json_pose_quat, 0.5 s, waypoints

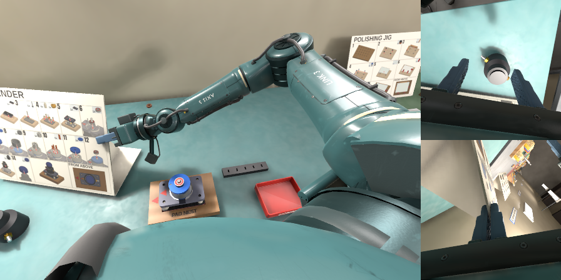R 527 57 173, 45 84 -30, -66 54 52, 3. L 436 381 153, -1 0 -100, 64 76 0, 70. Base. Head -30 48. Camera 98 -39 528, 58 -33 -74, -50 -87 0
{"right": {"position": [0.527, 0.057, 0.173], "rotation": [0.400, -0.197, 0.782, 0.436], "gripper": 0.003}, "left": {"position": [0.436, 0.381, 0.153], "rotation": [0.005, -0.343, -0.939, 0.000], "gripper": 0.070}, "base": [0.000, 0.000, 0.000], "head": [-0.524, 0.838]}

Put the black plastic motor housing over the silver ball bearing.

{"right": {"position": [0.551, -0.012, 0.171], "rotation": [0.369, -0.260, 0.764, 0.462], "gripper": 0.000}, "left": {"position": [0.436, 0.381, 0.154]}}
